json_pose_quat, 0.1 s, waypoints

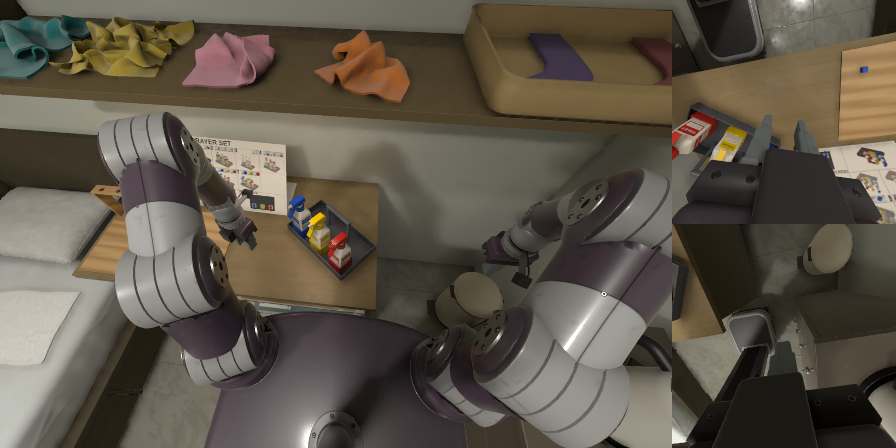R 328 -364 291, 0 0 -100, 1 -100 0, 0. L 362 321 236, 0 0 -100, 35 94 0, 33. Base. Camera 12 3 920, 55 7 -84, 11 -99 0
{"right": {"position": [0.328, -0.364, 0.291], "rotation": [0.002, -1.000, -0.004, -0.001], "gripper": 0.000}, "left": {"position": [0.362, 0.321, 0.236], "rotation": [0.002, -0.179, -0.984, -0.002], "gripper": 0.033}, "base": [0.000, 0.000, 0.000]}

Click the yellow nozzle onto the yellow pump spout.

{"right": {"position": [0.329, -0.359, 0.293], "rotation": [0.001, -1.000, -0.004, -0.001]}, "left": {"position": [0.362, 0.325, 0.234], "rotation": [0.002, -0.183, -0.983, -0.001]}, "base": [0.004, 0.076, 0.003]}
